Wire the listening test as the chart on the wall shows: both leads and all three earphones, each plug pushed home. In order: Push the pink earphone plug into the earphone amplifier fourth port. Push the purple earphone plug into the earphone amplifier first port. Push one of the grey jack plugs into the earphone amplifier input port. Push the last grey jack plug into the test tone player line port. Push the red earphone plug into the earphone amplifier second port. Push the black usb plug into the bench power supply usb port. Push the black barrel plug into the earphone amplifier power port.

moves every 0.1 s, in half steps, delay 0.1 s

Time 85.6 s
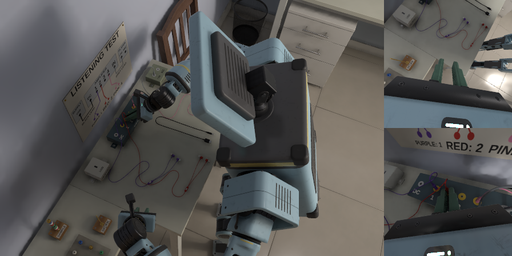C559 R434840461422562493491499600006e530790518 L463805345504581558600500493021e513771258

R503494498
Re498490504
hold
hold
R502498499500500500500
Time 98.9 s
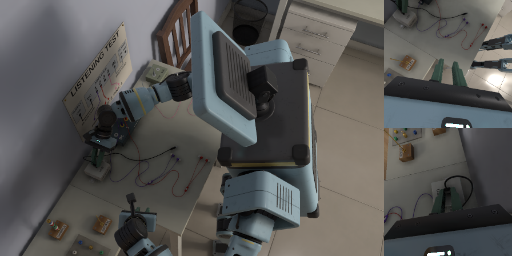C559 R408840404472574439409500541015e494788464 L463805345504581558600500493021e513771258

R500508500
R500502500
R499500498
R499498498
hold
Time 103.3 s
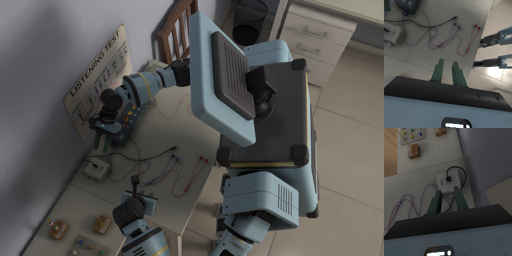C559 R417824418472575441409499541030e502787490 L466810366519580556595499468021e496786277

R583466571501500497530e559492597 L519524604500536500500
R588472568 L518524603502534499500
R589474567501498497500 L518526603503534501500
R590476568502498496500 L519532601501536502500
R589476569 L517536598500536500500
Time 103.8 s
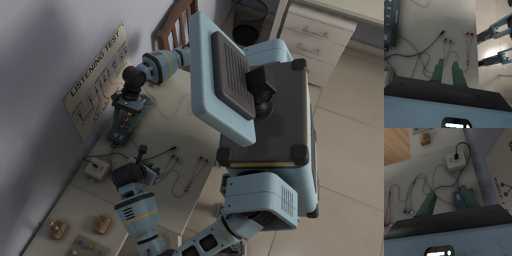C559 R440815437473577442409500542060e520785514 L472818395537580547579500438021e482794305

R589476569502500499500 L515544595502534499500
R589474569503500498500 L513554589502534499500
R588474568 L514562579501532502500
R588476568501498497500 L512562568501530502500
R586476564 L508552550501524502500
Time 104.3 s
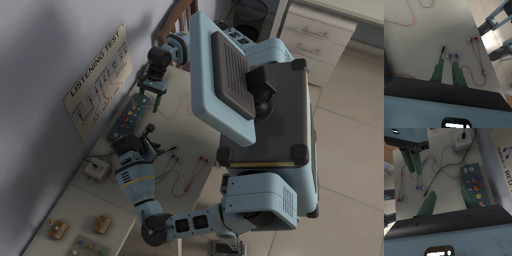C559 R464809456474578444409500542060e545775531 L476832419551579533554500416021e480797334

R578476560 L506536532500516500500
R559482545 L502518515
R538488530
R519494514 L497500499501500502500
R506498506
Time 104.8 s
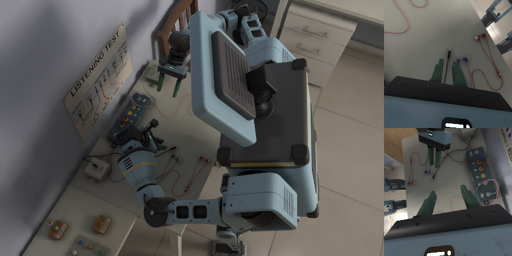C559 R480804469474579444409500542060e562764537 L477838425554579527545499411021e480797341

L500500500
hold
L503500501500500500496
L508506502
L516514506500498500500
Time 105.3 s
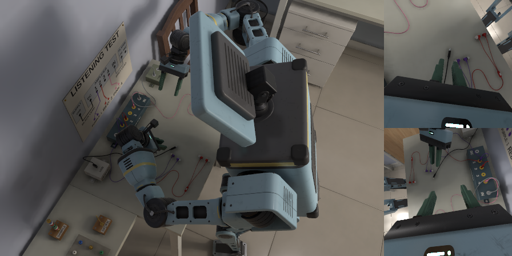C559 R481804469474578444409500541060e562763537 L477838425554580527545500411017e481797341

L529522512
L537528517502496499500e512516500
L536532515
L525532510
L513526506
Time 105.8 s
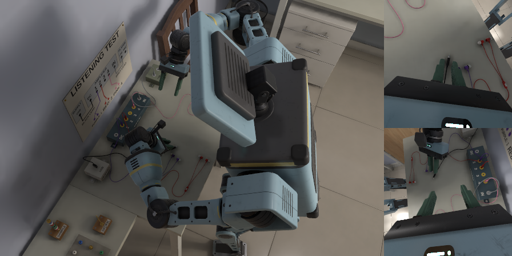C559 R481804469474579444409500541060e562763537 L485845429554579529547500412017e484802341

L504520502
L500514500
L500510500
L500508500
L500508500
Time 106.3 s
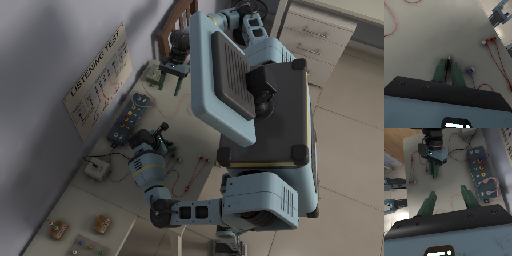C559 R481804469474579444409500541060e562763537 L486850429554579529547500412017e485803342

L500506500
L501506502
hold
hold
hold
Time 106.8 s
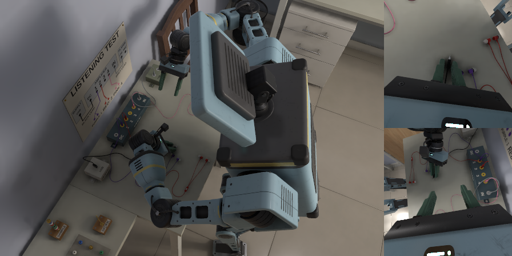C559 R481804469474579444409500541060e562763537 L486852429554579529547500412017e486804342

L499502498
L499506498
L500506500
hold
hold
L499504498
L497504499
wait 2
L497502499498498501482
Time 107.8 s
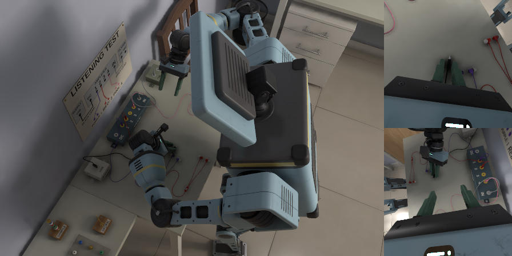C559 R481804469474579444409500541060e562764537 L486852429554579529547500412016e486804342

hold
L497502499500500500500
hold
hold
hold
L500488500
